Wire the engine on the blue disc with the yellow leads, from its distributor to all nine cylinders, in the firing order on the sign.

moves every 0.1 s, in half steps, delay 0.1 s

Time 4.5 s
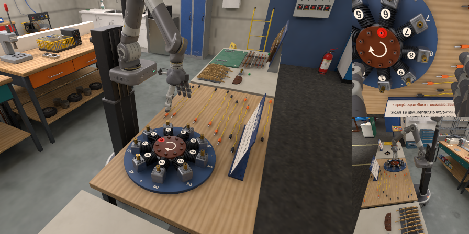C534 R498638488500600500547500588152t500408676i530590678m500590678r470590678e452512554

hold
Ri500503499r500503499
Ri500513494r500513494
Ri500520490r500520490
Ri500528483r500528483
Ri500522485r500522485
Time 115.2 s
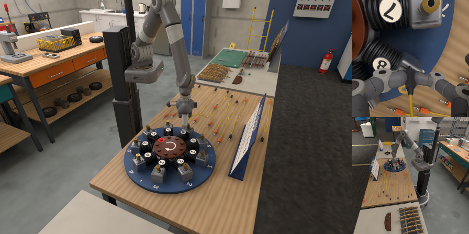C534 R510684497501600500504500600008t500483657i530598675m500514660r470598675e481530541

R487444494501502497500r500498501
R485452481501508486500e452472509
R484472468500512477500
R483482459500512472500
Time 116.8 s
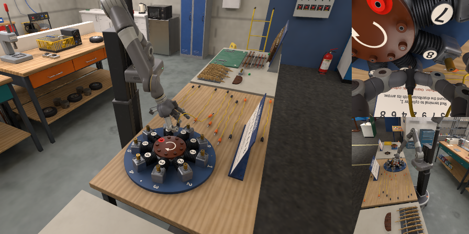C534 R500673473550586488529497596008t500483657i530595676m500514660r470596676e418538522

R496544489e442564467
R500540496498502497500e466548473
R502524499
hold
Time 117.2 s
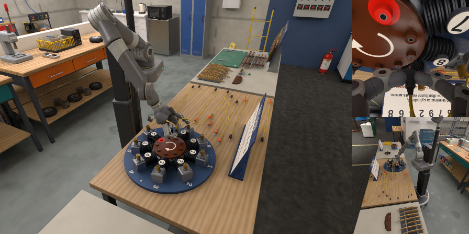C534 R499681471555582485531496595008t500483657i530595676m500514660r470596676e410548517

hold
hold
R499502503
R499506503
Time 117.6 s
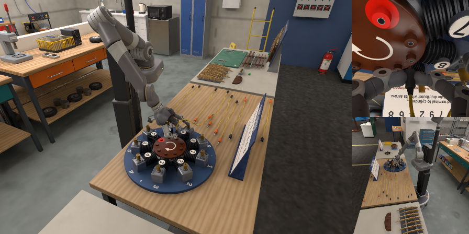C534 R499682471555582485531496595008t500483657i530595676m500514660r470596676e410548517

R499510503
R501510502
R501512502
R501516502499498503500
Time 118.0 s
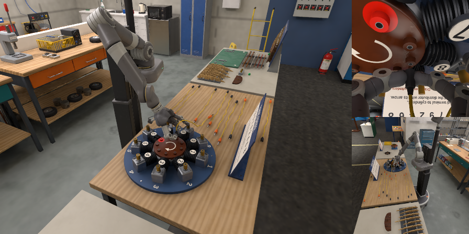C534 R499683471555582486532495595008t500483657i530595676m500514660r470597675e409550516

R502518503
R501520506
R501522506t500524484i500499500m500462470r500496502
R499522503
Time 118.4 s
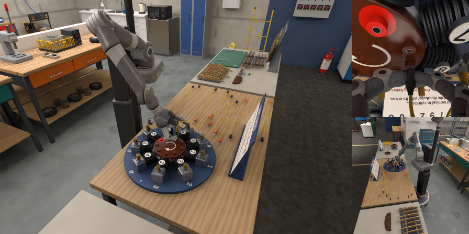C534 R499684471556582488532492595008t500483657i530595677m500514660r470598675e408552515

R501526502
R501530502
R500534504
R502500499500500500500
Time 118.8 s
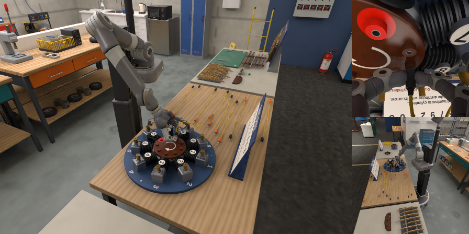C534 R499685471557581489532490594008t500484657i530594677m500515660r470599674e407554514

hold
R503500501491498505500
hold
hold
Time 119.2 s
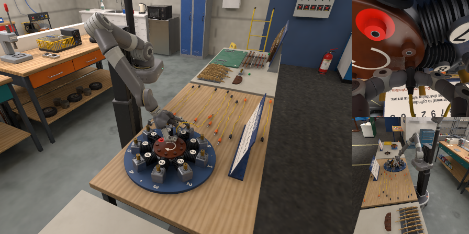C534 R499685471558581491532488594007t500484658i530594676m500514661r470596676e406554514

hold
R503500501490498506500
R504498502484496512500
R502502503480496514500
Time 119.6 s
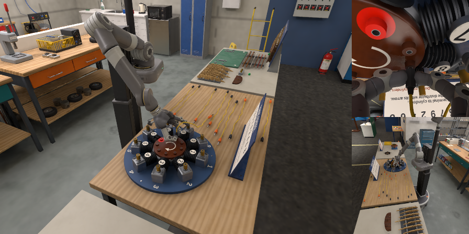C534 R499684471557582489532491594007t500484658i530594676m500515661r470595676e408552515

R502514503
R501524506491498508500
R501528506
R502530508
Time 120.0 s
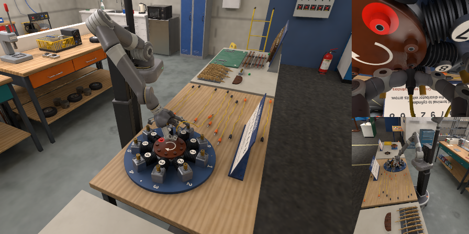C534 R499684471556582487532493594008t500484657i530594676m500515660r470597675e409551515

R502536508487496510500
R501540506
R502502499500500500500
hold
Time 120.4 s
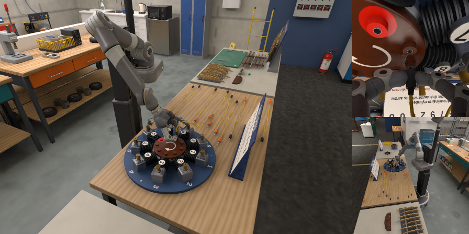C534 R499685471558581490532488594007t500484658i530594676m500515660r470596676e406554514

hold
hold
R502498496
hold
